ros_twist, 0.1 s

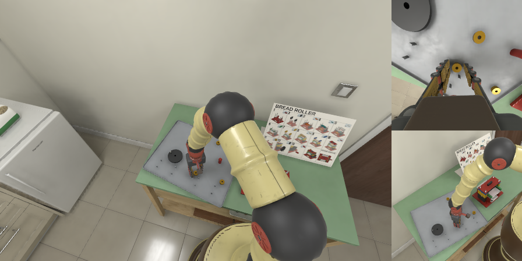R 495 159 32, -1 -1 -100, 20 -98 0, 39. Base. Camera 54 190 974, 61 -4 -79, -6 -100 0

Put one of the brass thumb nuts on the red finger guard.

twist: {linear: {x: 0.000, y: 0.000, z: 0.000}, angular: {x: 0.00, y: 0.00, z: 0.00}}
gripper: {position: 0.001}
cmd_vel: {linear: {x: 0.000, y: 0.000}, angular: {z: 0.00}}
